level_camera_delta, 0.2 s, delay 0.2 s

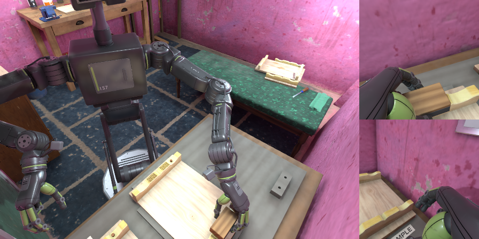R -357 618 246, 42 86 -29, -20 -23 -95, 56, tips 15 11 124, 23 82 125, 7 82 126, -10 40 66, -22 39 60. L 152 699 261, -27 89 -36, -78 1 62, 44, tips 15 -16 124, 23 -74 125, 6 -75 125, -10 -42 56, -22 -42 51. Base. Camera 797, 0 69 72, 100 -1 0

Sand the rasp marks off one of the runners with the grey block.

R498501498500500500501t500500500i500500500m500500500r500500500l500500500 L480503479501500500485t502472494i498516497m499514495r500500500l500500500 B500500500
